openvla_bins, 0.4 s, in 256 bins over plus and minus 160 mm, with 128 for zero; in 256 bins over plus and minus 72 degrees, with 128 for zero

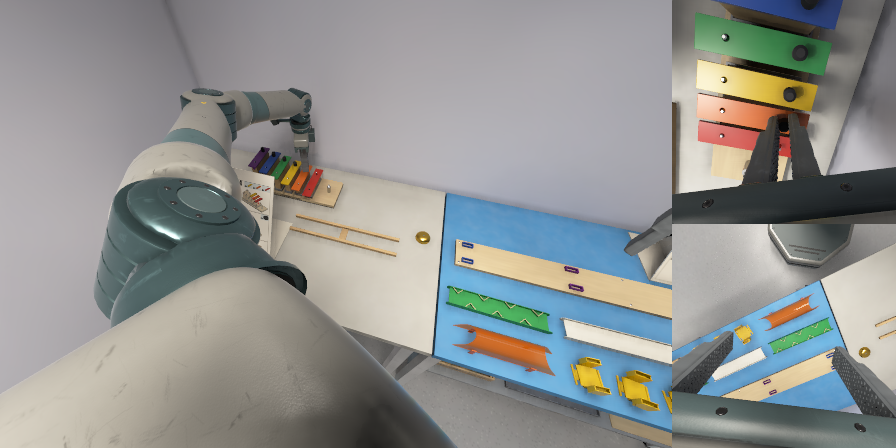R 423 68 301, 0 61 79, -63 -62 47, 128. L -118 -221 1033, 0 60 80, -5 -80 60, 13. Base. Head 51 52. Camera 1549, 0 -61 -80

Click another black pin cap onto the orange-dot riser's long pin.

128 128 128 128 128 128 255 128 128 128 128 128 128 55 128 128 128 128 128
